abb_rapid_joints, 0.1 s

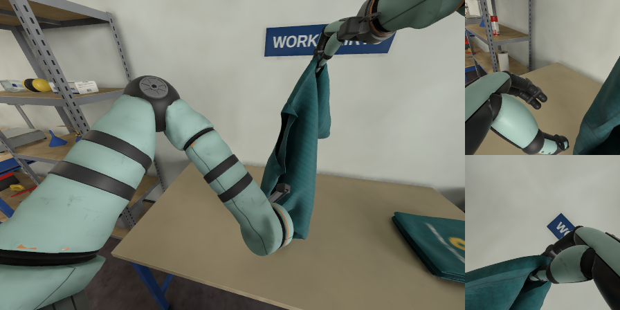R joints 129 51 -85 79 -106 51 -151, 559 7 701, 49 29 -82, 71 41 57, 0, tips 13 36 106, 19 43 106, 3 39 105. L joints 122 37 -113 130 105 -117 -110, 435 114 352, 72 -15 -67, -21 -98 0, 51, tips 13 -7 104, 18 -71 105, 3 -71 106. Torso joints 350. Base. Head 22 28. Camera 96 34 707, 80 33 -50, 37 -93 -1
T_ROB_R: MoveAbsJ [129.4,50.6,-85.0,79.0,-106.4,51.1,-150.7], vmax, fine, tool0;
T_ROB_R: g_MoveTo 0.0;
T_ROB_R: Set_thumb [13.4,35.7,105.5];
T_ROB_R: Set_index [19.2,43.5,106.0];
T_ROB_R: Set_middle [3.2,38.9,105.1];
T_ROB_L: MoveAbsJ [121.8,37.1,-112.7,129.6,105.3,-117.1,-109.8], vmax, fine, tool0;
T_ROB_L: g_MoveTo 51.1;
T_ROB_L: Set_thumb [12.9,-7.2,104.1];
T_ROB_L: Set_index [17.6,-71.1,104.8];
T_ROB_L: Set_middle [3.1,-70.7,105.6];
Set_torso [350.3];
Set_base [0.0,0.0,0.0];
Set_head [21.9,28.0];

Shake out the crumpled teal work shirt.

T_ROB_R: MoveAbsJ [129.4,50.6,-84.9,79.0,-106.3,51.1,-150.7], vmax, fine, tool0;
T_ROB_R: Set_thumb [17.9,74.8,82.4];
T_ROB_R: Set_index [14.5,16.6,89.9];
T_ROB_R: Set_middle [5.1,27.4,98.0];
T_ROB_L: MoveAbsJ [121.8,36.3,-112.7,128.7,105.9,-117.1,-109.6], vmax, fine, tool0;
T_ROB_L: g_MoveTo 51.4;
T_ROB_L: Set_thumb [13.0,-6.6,104.1];
T_ROB_L: Set_middle [3.2,-70.5,105.6];
